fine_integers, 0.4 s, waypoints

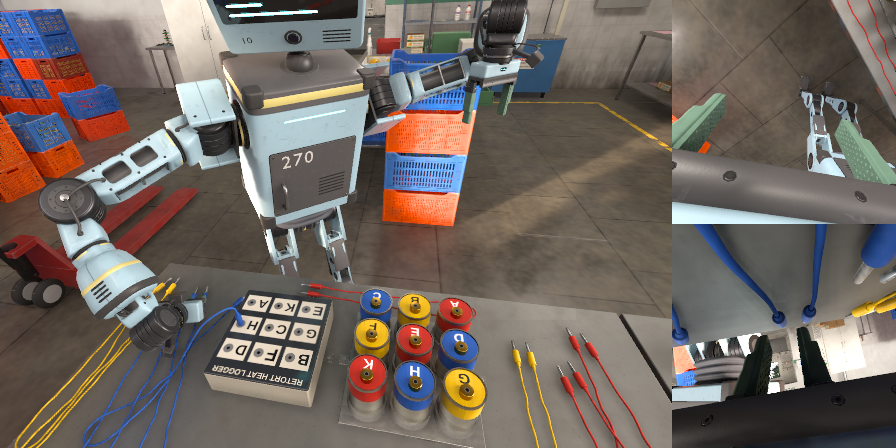R 176 -416 38, -77 35 -53, -41 -91 -1, 26. L 328 376 439, 1 0 -100, 0 -100 0, 110. Base. Camera 904 -326 710, -74 35 -58, 45 89 -4
17608,-41613,3827,-25295,5313,13899,2644,32809,37619,43895,31373,-5,95,11000,0,0,0

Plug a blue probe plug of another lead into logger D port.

16003,-40666,2547,-25312,5680,13592,2244,32815,37620,43867,31373,-5,84,11000,-24,5,0
